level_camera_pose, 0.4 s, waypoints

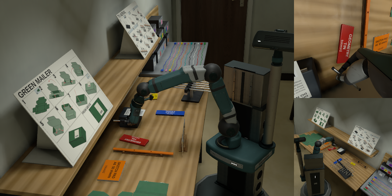R -172 936 1576, -56 60 57, -3 67 -74, 0, tips 15 38 124, 16 56 125, 7 44 64. Base. Camera 1025, -3 45 89, 100 7 0
R457734644444560557497567426000t500500500i500500500m500500500 B500500500

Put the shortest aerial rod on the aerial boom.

R476724637487581557463550422000t501508498i501493498m500501498
